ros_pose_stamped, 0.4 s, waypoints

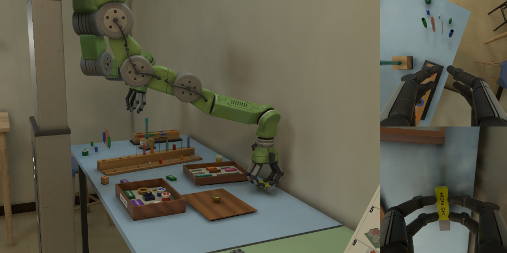R 585 -309 20, 1 0 -100, 100 -3 1, 17, tips 18 -19 129, 18 15 129, -18 16 130, -18 -17 131. L 345 561 172, -31 -4 -95, -32 95 6, 11, tips 18 13 147, 18 -14 147, -18 -26 147, -18 28 147. Base. Camera -256 -1609 572, 38 90 -21, 92 -39 1
right_pose: {position: {x: 0.5845, y: -0.3093, z: 0.0198}, orientation: {x: 0.716, y: 0.698, z: 0.005, w: 0.003}}
right_gripper: {position: 0.0173}
right_thumb: {thumb_x: 0.0184, thumb_y: -0.0187, thumb_z: 0.1287}
right_index: {index_x: 0.0184, index_y: 0.0146, index_z: 0.1293}
right_middle: {middle_x: -0.0184, middle_y: 0.0161, middle_z: 0.1301}
right_ring: {ring_x: -0.0184, ring_y: -0.0167, ring_z: 0.1307}
left_pose: {position: {x: 0.3445, y: 0.5612, z: 0.1716}, orientation: {x: 0.166, y: -0.973, z: -0.006, w: 0.159}}
left_gripper: {position: 0.0113}
left_thumb: {thumb_x: 0.0184, thumb_y: 0.0132, thumb_z: 0.1467}
left_index: {index_x: 0.0184, index_y: -0.0142, index_z: 0.1469}
left_middle: {middle_x: -0.0184, middle_y: -0.0260, middle_z: 0.1466}
left_ring: {ring_x: -0.0184, ring_y: 0.0278, ring_z: 0.1471}
base: {forward: 0.0000, left: 0.0000, turn_left: 0.000}

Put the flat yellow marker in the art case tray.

right_pose: {position: {x: 0.5719, y: -0.2557, z: 0.0541}, orientation: {x: 0.870, y: 0.492, z: 0.017, w: 0.021}}
right_gripper: {position: 0.0025}
right_thumb: {thumb_x: 0.0184, thumb_y: -0.0164, thumb_z: 0.1276}
right_index: {index_x: 0.0184, index_y: 0.0084, index_z: 0.1260}
right_middle: {middle_x: -0.0184, middle_y: 0.0071, middle_z: 0.1258}
right_ring: {ring_x: -0.0184, ring_y: -0.0073, ring_z: 0.1257}
left_pose: {position: {x: 0.3438, y: 0.5617, z: 0.1716}, orientation: {x: 0.166, y: -0.973, z: -0.006, w: 0.158}}
left_thumb: {thumb_x: 0.0184, thumb_y: 0.0125, thumb_z: 0.1471}
left_index: {index_x: 0.0184, index_y: -0.0140, index_z: 0.1468}
left_middle: {middle_x: -0.0184, middle_y: -0.0261, middle_z: 0.1466}
left_ring: {ring_x: -0.0184, ring_y: 0.0273, ring_z: 0.1477}
